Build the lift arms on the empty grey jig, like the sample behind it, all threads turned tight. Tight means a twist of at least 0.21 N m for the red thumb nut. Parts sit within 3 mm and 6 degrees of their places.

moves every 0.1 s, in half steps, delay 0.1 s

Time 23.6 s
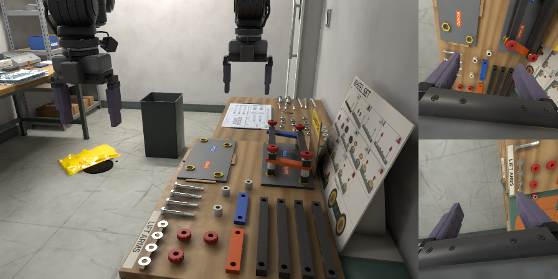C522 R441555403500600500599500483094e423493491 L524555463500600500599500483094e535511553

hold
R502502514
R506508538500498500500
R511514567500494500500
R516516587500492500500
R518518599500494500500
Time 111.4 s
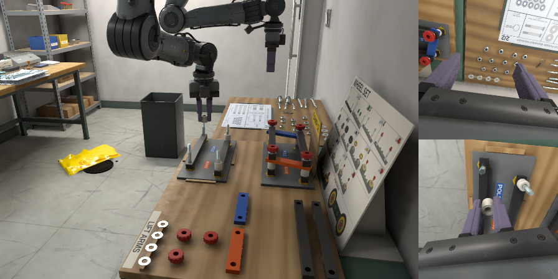C522 R495591514500600499600500509021e460516436 L556558559500600500518500598094e467513571

R497500526
hold
hold
hold
R499504508
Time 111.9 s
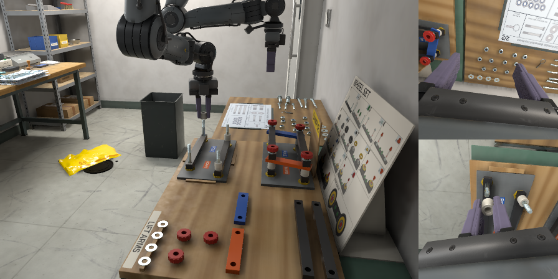C522 R494592521500600500600500509021e462517443 L556558559500600500518500598094e467513571

R499506514
R499504516
R498504512
R499508504
R500510500
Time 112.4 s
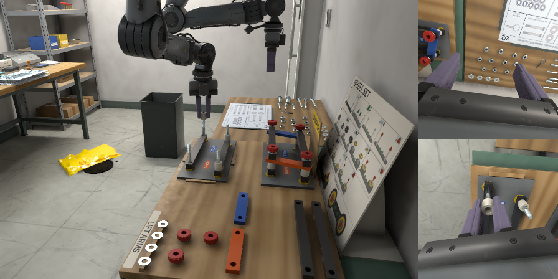C522 R494593524500600500600500509021e462517446 L556558559500600500518500598094e467513571

R500514500
R500520500
R500530500
R500540500
R500544500
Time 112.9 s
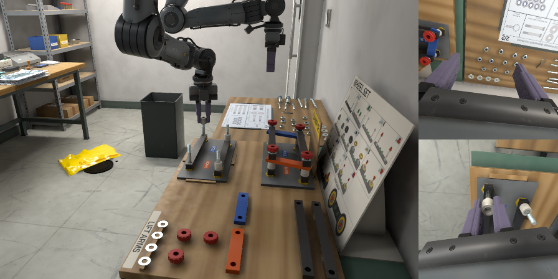C522 R494598524500600499600500509021e459516448 L556558559500600500518500598094e467513571

R500544500e499498518
R500536500500500500500
R500524500500500500514
R498512500
hold
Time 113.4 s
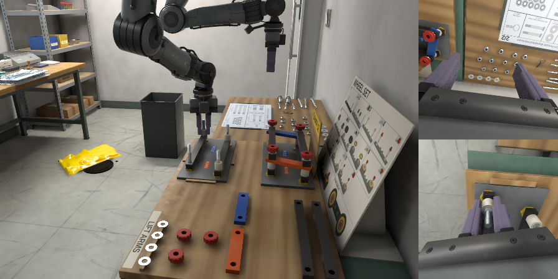C522 R494608524500600499600500509021e458516453 L556558559500600500518500598094e467513571

hold
hold
hold
R503476496
R503452486498500500500
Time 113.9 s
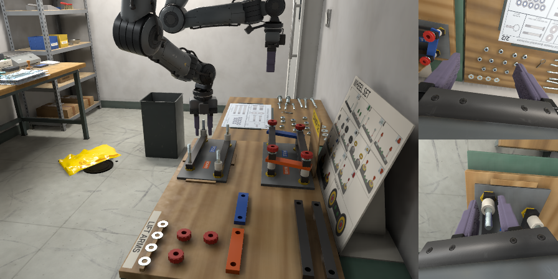C522 R494608524500600499600500509035e458516453 L556558559500600500518500598094e467513571

R508442457494500499500
R512442427492502500500
R518456406490502500500
R518472395490502500500
R519484392488502500500
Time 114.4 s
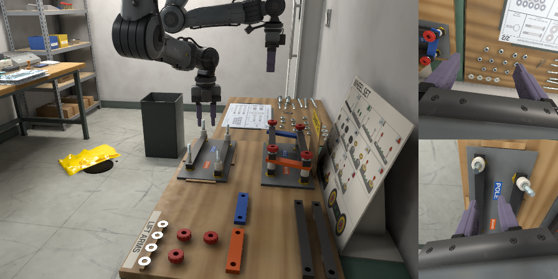C522 R497594507500600493600500508035e461516437 L556558559500600500518500598094e467513571

R519490390488502500500
R521492390488502500500
R519492390488502500500
R519494392488502500500
R519494392488502500500
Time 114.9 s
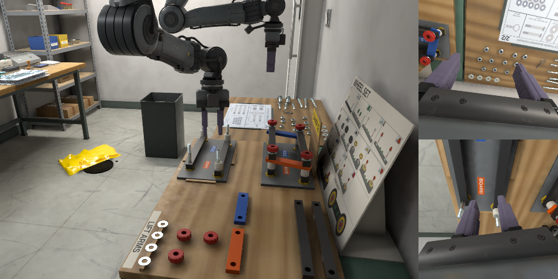C522 R502591477500599483600501506035e461511417 L556558559500600500518500598094e467513571

R519492392488502500500
R519494392488502500500
R519498392488502500500
R521500392488502500500
R521504392488502500500e463478479
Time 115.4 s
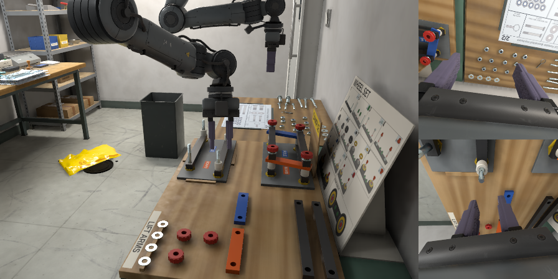C522 R507590447500596472600501504035e453504404 L556558559500600500518500598094e467513571

R519506392488502500500
R519510390488502498500
R518514394488502498500
R518518395488502500500
R520520394488502500500
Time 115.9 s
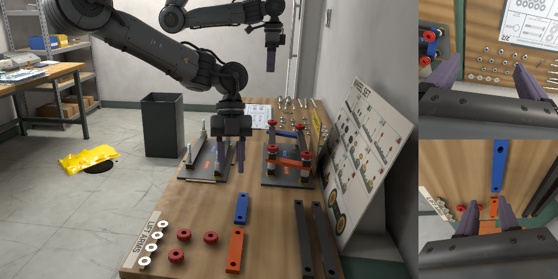C522 R512593417500592462600501502035e443500403 L556558559500600500518500598094e467513571

R520524394490502500500
R520526396490502498500
R517528397488502498500e515504497
R518528395488502500500e526504491
R520526394488502500500e530506493
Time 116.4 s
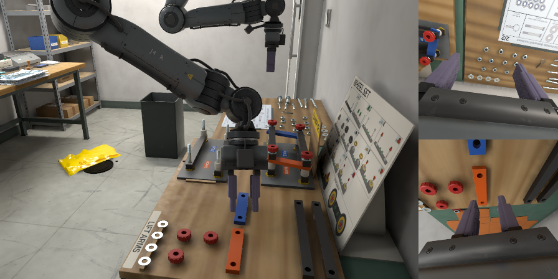C522 R517600388499588452600501500035e443502406 L556558559500600500518500598094e467513571

R519526398490502498500e534508494
R517526401490502498500
R516524407490502500500
R514518427492500500500
R509512451494500499500
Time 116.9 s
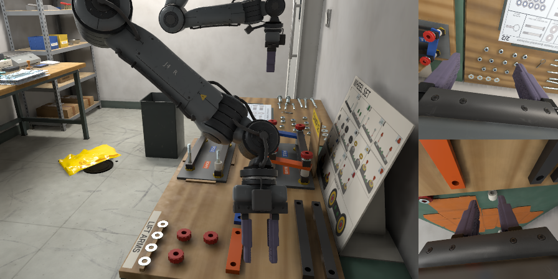C522 R523607360498583444600500498035e455505404 L556558559500600500518500598094e467513571

R503506476
R501502494
hold
hold
R503518494500506500500
R505536487500514500500
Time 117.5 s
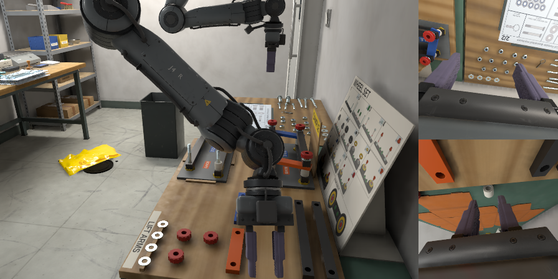C522 R523608357499582443600500498035e457505404 L556558559500600500518500598094e467513571

R505538485500512500500
R501534482500506500500
R498530479
R499522484
R500510492
